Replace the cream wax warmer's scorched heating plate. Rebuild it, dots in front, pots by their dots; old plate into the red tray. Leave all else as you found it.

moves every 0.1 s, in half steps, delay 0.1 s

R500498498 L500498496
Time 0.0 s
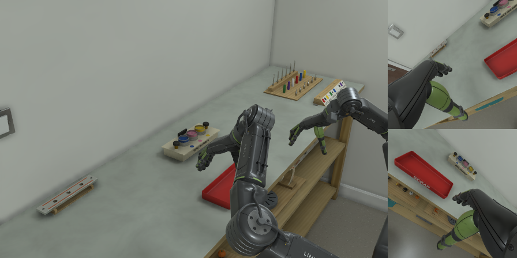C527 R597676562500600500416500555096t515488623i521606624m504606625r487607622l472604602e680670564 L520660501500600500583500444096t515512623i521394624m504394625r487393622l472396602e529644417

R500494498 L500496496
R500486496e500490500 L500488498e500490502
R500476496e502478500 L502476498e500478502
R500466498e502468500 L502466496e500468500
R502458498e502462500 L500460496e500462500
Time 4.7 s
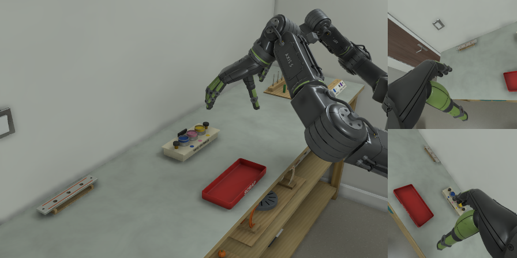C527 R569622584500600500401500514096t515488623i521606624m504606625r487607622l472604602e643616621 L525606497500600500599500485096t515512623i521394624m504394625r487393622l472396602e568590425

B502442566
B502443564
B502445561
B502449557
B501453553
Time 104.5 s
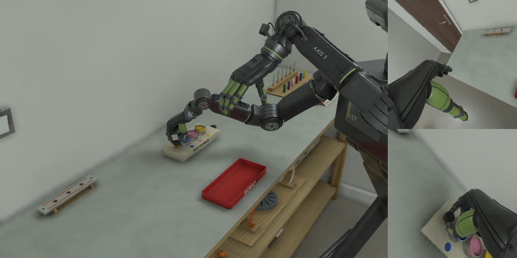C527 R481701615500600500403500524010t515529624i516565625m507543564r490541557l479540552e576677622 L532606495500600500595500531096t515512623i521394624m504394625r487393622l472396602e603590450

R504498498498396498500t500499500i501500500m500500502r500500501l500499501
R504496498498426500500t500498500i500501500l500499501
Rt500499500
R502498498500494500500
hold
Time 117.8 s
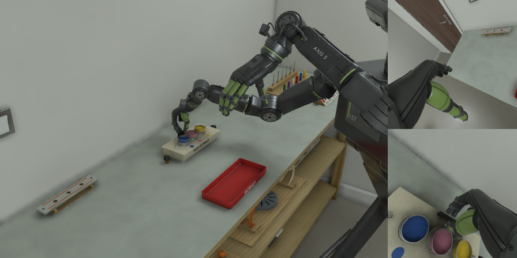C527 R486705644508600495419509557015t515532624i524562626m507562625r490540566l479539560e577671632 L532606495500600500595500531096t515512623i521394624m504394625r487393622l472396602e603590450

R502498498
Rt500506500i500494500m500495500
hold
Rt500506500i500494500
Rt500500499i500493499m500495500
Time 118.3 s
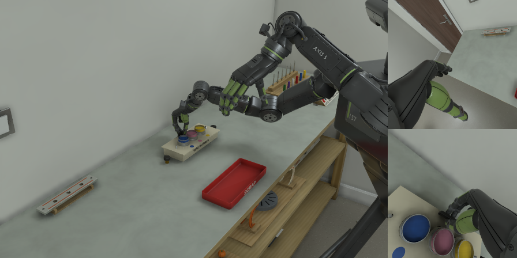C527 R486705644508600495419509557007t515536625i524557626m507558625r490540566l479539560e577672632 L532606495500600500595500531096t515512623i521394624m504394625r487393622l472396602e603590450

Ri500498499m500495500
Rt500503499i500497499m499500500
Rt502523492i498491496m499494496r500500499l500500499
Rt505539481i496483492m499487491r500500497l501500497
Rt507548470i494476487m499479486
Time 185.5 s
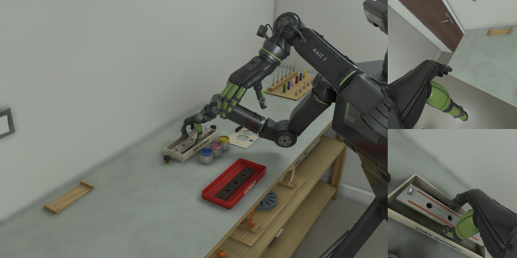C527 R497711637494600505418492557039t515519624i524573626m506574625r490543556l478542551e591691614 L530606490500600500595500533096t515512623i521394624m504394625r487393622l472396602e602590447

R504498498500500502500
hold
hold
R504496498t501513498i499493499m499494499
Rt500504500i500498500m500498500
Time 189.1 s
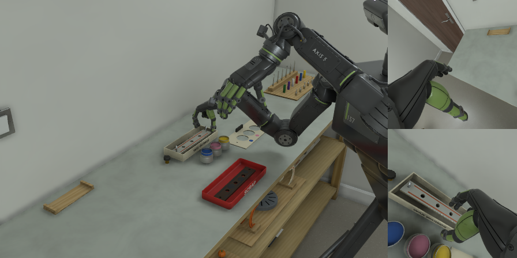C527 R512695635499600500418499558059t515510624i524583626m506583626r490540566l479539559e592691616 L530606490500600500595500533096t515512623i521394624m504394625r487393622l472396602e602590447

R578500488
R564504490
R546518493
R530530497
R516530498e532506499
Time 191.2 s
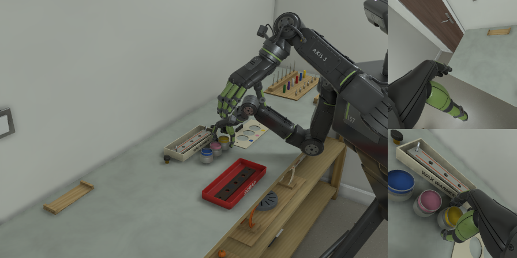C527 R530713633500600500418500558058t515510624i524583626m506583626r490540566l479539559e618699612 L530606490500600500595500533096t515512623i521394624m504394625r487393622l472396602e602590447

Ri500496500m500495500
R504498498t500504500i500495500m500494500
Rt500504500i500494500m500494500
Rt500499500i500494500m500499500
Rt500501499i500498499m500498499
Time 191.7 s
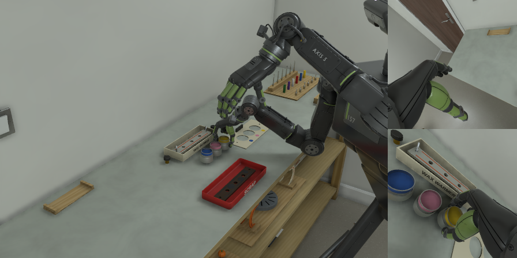C527 R531713633500600500418500558047t515514625i524577626m506577626r490540566l479539559e618699611 L530606490500600500595500533096t515512623i521394624m504394625r487393622l472396602e602590447

Rt500509499i500496499m500496499r500500499
Rt501517498i499494499m500493498r500500497l500500497
Rt501520497i499492499m500492498l501500497
Rm500491498r500500497
Ri499490498m500490497r500500497l501501498
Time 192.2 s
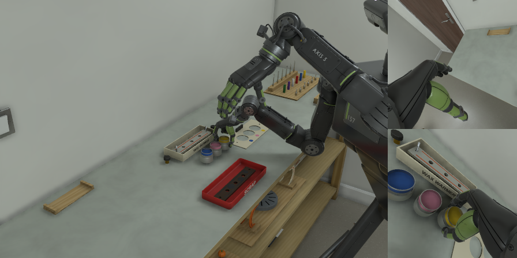C527 R531713633500600500418500558045t515516624i524576626m506576625r491540563l479539556e618699611 L530606490500600500595500533096t515512623i521394624m504394625r487393622l472396602e602590447

Rl501501498
Rr500500497l500500498
Rr500500497l500500498
R502494498
R502478498i499491499m499491498r499501498l500501498
R500458500
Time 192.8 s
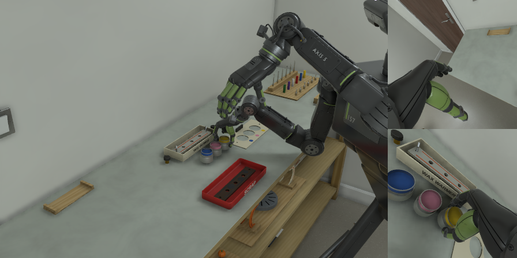C527 R531712633500600500418500558045t515515624i524575625m507576625r491540558l479540553e618699611 L530606490500600500595500533096t515512623i521394624m504394625r487393622l472396602e602590447

R496446502
R492442506r500501499l500501499
R473458517
R453482531
R435498542r500501499
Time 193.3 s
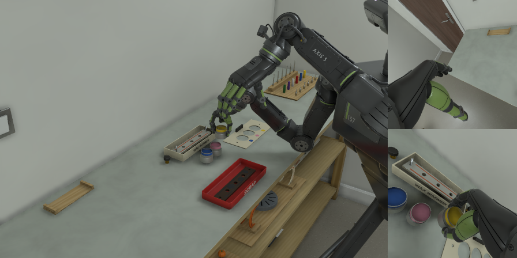C527 R526701636500600500418500558045t515515624i524575626m506576625r490541557l478542551e609697615 L530606490500600500595500533096t515512623i521394624m504394625r487393622l472396602e602590447

R425502546
R429502542
R441502536
R459500527
R476498515
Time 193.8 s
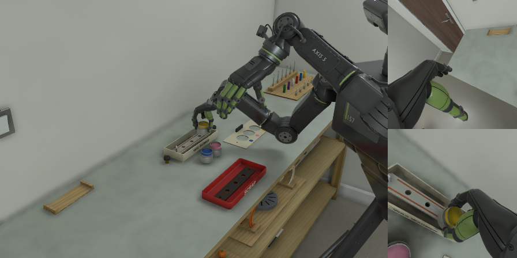C527 R507702647501600500418501558045t515515624i524575626m506576625r490542556l478542551e594690620 L530606490500600500595500533096t515512623i521394624m504394625r487393622l472396602e602590447

R490496506
R498496502
hold
hold
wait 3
R502500498
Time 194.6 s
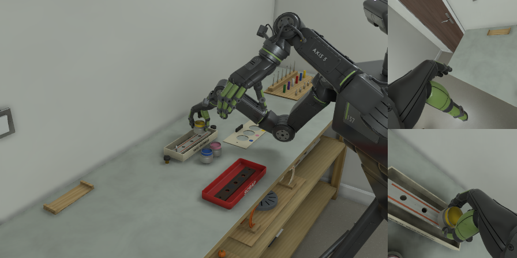C527 R505702649500600500418500558045t515515624i524575626m506576625r490542556l478542551e591688621 L530606490500600500595500533096t515512623i521394624m504394625r487393622l472396602e602590447

R502504498
R502506498
R502508498
R502508500
R502508500
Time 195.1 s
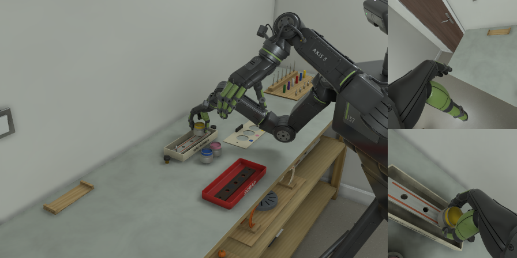C527 R505705648500600500418500558045t515515624i524575626m506576625r490542556l478542551e592689621 L530606490500600500595500533096t515512623i521394624m504394625r487393622l472396602e602590447

R504508498
R504508498
R502508500
R502506500
R502502498
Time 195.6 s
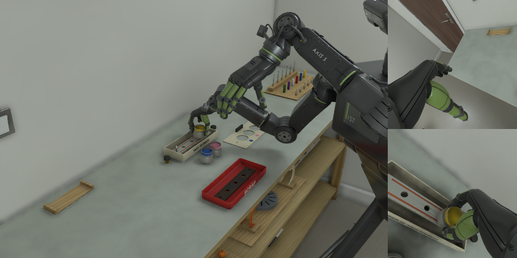C527 R505708649500600500418500558045t515515624i524575626m506576625r490542556l478542551e593690620 L530606490500600500595500533096t515512623i521394624m504394625r487393622l472396602e602590447

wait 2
Rt501513499i499493499m500494499r500501500
Rt500504500i500498500m500498500r500501500
Rt500499500i500501500m500501500r500499500
Rt500497500i500504500m500503500r500499500
Rt500495500i500507500m500506500
Ri500507500m500506500r500499502l500498504
Rt500499500i500504500m500504500r500499506l500499503
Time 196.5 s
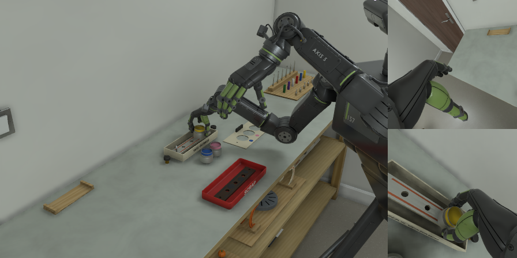C527 R505708648500600500418500558054t515511625i524581626m506580626r490542556l478542551e593690620 L530606490500600500595500533096t515512623i521394624m504394625r487393622l472396602e602590447

Ri500501500m500501500r500499505l500498506
hold
Ri500499500r500500502l501499504
Rr500500502
Rl501500502
Rr500500502
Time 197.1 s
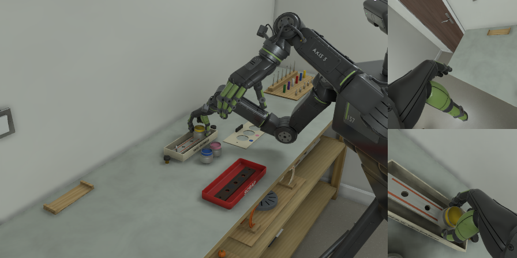C527 R505708648500600500418500558057t515511624i524582626m506583626r490540563l479539559e593690620 L530606490500600500595500533096t515512623i521394624m504394625r487393622l472396602e602590447

R502492498r500500502
R502476498
R504458498t500499500i500501500m501501500r500500502
R506446494
R510444484
R521460465
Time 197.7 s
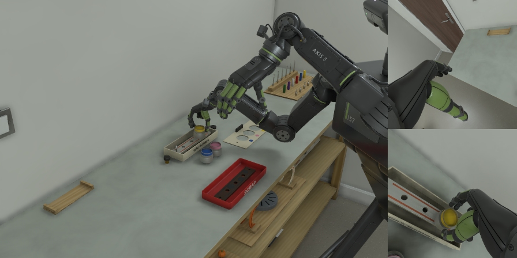C527 R505701648500600500418500558057t515511624i524583626m507583626r490540566l479539560e591688621 L530606490500600500595500533096t515512623i521394624m504394625r487393622l472396602e602590447

R534480445
R544494425
R551496413
R548498417
R542502429e527518475
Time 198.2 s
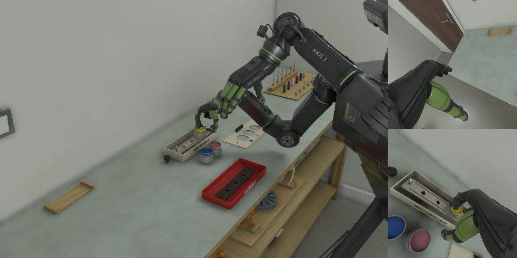C527 R514695632499600500418499558058t515510624i524583626m507583626r490540566l479539560e595693615 L530606490500600500595500533096t515512623i521394624m504394625r487393622l472396602e602590447

R532518447
R521530465
R511532480
R504526494
R502512500
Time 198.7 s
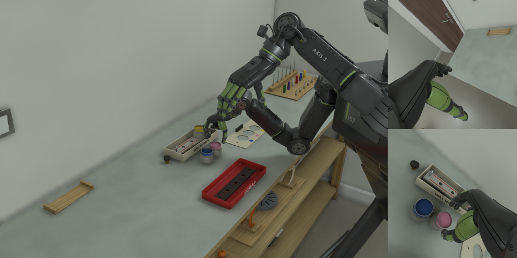C527 R521701619500600500418500558058t515510624i524583626m507583626r490540566l479539560e603697609 L530606490500600500595500533096t515512623i521394624m504394625r487393622l472396602e602590447

R502502500
hold
hold
R504510498500498500500
R504524500
R504530500
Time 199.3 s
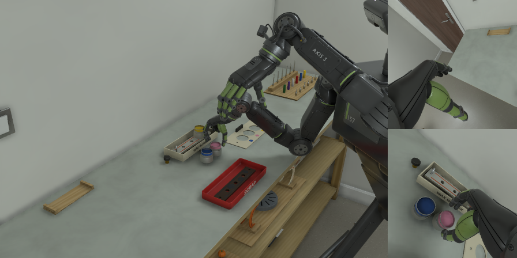C527 R521704619500600500418500557058t515510624i524583626m507583626r490540566l479539560e605698609 L530606490500600500595500533096t515512623i521394624m504394625r487393622l472396602e602590447

R502532500
R502526500
R502518498
R502508498
hold
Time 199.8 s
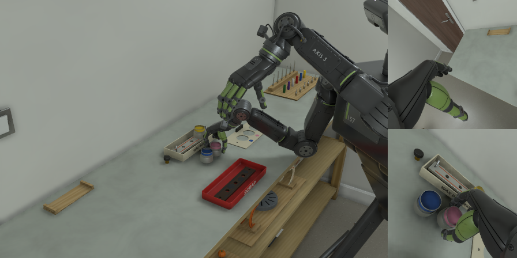C527 R521712619500600500418500557058t515510624i524583626m507583626r490540566l479539560e609699608 L530606490500600500595500533096t515512623i521394624m504394625r487393622l472396602e602590447

hold
Rt500505500i500496500m500495500
hold
Rt500505500i500496500m500495500
Rt500504500i500494500m500494500
Rt500504500m500494500
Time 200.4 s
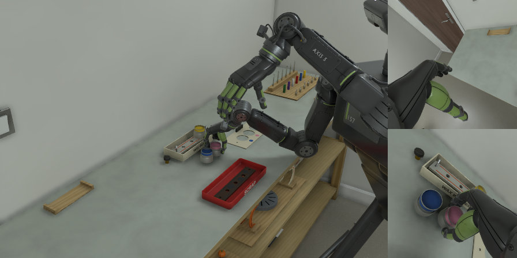C527 R521713619500600500418500557050t515514625i524580626m507579626r490540566l479539560e610699608 L530606490500600500595500533096t515512623i521394624m504394625r487393622l472396602e602590447

Rt500499500i500494500m500500499
Rt500505499i500498499m499498499r500500499
Rt501512498i499496498m499495498r500500497l500500498
Rt501519497i499493498m499492498
Rt501518497i499492499m500491498r500500497l501500497
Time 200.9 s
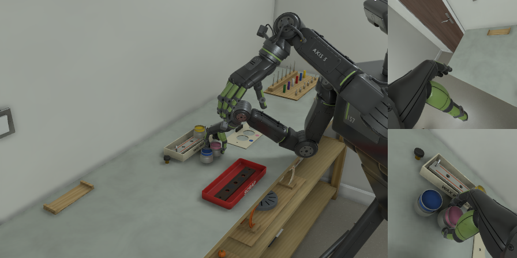C527 R521713619500600500418500557047t515515624i524576625m506577625r491540565l479539559e610699608 L530606490500600500595500533096t515512623i521394624m504394625r487393622l472396602e602590447

Rt501518497i499491499r500500497
Rm500491498l501501497
Ri499491499r499500497
Rr499500497l500500498
Rm500491498l500500498
R502494500r500501497l500500498
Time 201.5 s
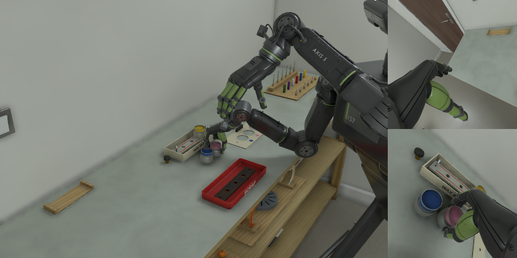C527 R521713619500600500418500557045t515516624i524576625m506576625r490540560l479540555e610699608 L530606490500600500595500533096t515512623i521394624m504394625r487393622l472396602e602590447

R502478500
R502460500r500501498l500501498
R498446502
R490444506
R473460519r500501499l500501499
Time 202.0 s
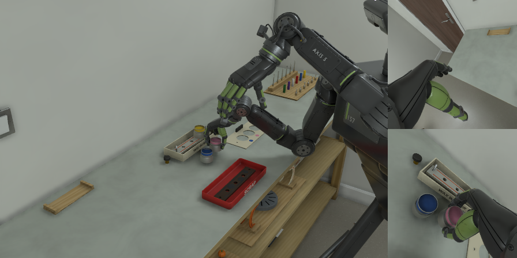C527 R521706620500600500418500557045t515516624i524576625m506576625r490541557l478541552e606698608 L530606490500600500595500533096t515512623i521394624m504394625r487393622l472396602e602590447

R455482533
R437496544
R427502550
R433504548
R445502540
